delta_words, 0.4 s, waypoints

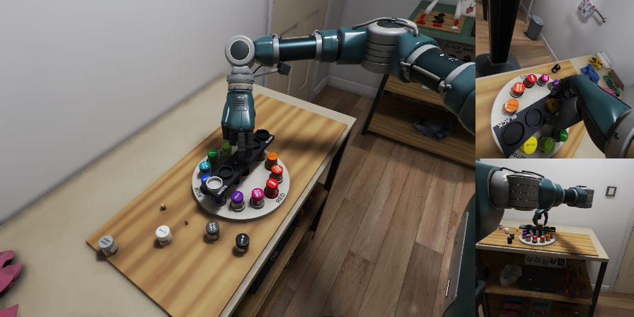R 14 481 528, 0 100 -2, -5 -2 -100, 42, tips 15 18 124, 24 75 125, 6 75 125, -10 40 66, -21 39 60. Base. Camera 609, -1 71 71, 100 1 0

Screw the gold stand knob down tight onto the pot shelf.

R left 1 near 1 ccw 53 tipleft 1 close 1t500500500i500500500m500500500r500500500l500500500 B499499500
